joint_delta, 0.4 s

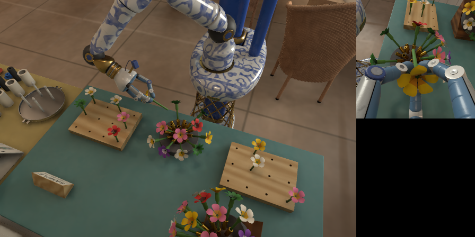R joints 47 43 -3 93 38 93 -43, 409 -172 223, 6 84 -53, 93 -24 -27, 9, tips 0 -12 145, 12 7 145, -10 6 145. Torso joints 565. Base. Camera 899 139 867, -55 -22 -81, -36 93 -1

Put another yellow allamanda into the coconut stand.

R531624494409482490460491t500505498i489496494m509496495 B500500500
